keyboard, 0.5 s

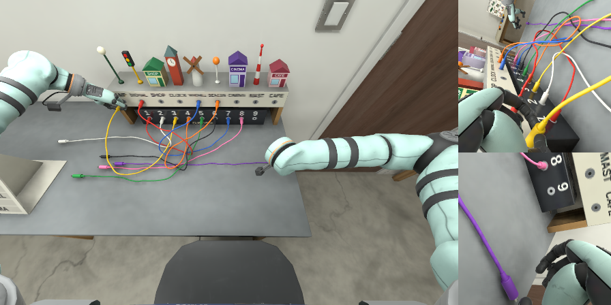R 195 469 287, 42 91 0, 0 0 100, 22, tips 13 15 90, 14 64 91, 5 36 62. L -405 386 453, 0 93 36, -100 0 0, 3, tips 15 -27 90, 17 -47 92, 5 -38 52. Base. Head 0 46. Camera 503, 0 83 55, 100 0 0

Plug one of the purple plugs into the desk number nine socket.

R> a3 f20 s2 e1 x10 thumb 0 4 0 index 0 -9 0 L> r2 w13 i2 q6 x3 thumb 0 -1 -1
